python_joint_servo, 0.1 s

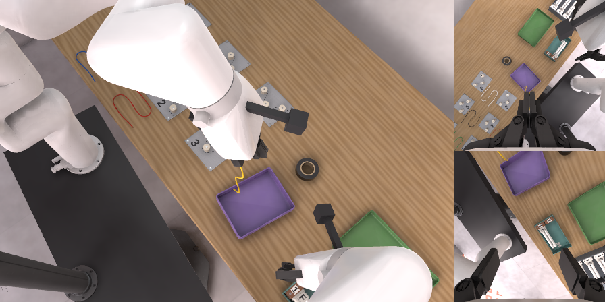R joints 33 -40 -23 128 -3 89 -45, 342 -288 1093, -5 19 -98, 87 -48 -14, 89. L joints 84 -12 -23 93 -10 73 14, 349 -79 1235, 29 -31 -90, -73 -68 0, 1. Camera 170 -252 1808, 22 31 -92, 83 -55 2
right.servo_j([0.584, -0.695, -0.398, 2.235, -0.051, 1.560, -0.788])
right.gripper.move(0.089)
left.servo_j([1.468, -0.202, -0.405, 1.618, -0.181, 1.281, 0.242])
left.gripper.move(0.001)

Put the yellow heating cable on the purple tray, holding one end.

left.servo_j([1.467, -0.201, -0.403, 1.617, -0.185, 1.282, 0.253])
left.gripper.move(0.000)
